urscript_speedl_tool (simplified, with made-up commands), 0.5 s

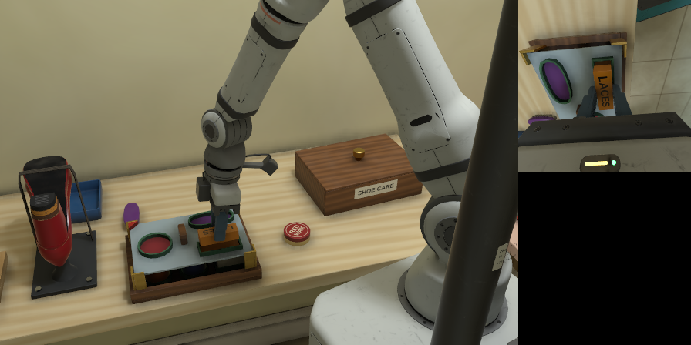R -96 664 833, -13 99 -4, 26 0 -96, 25. Base. Camera 769, -1 54 84, 100 2 0

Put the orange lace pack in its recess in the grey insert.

speedl(in_tool([0.005, 0.001, 0.015, 0.00, 0.00, 0.01]), a=5)
rq_move(201)
set_base([0.000, 0.000, 0.000])
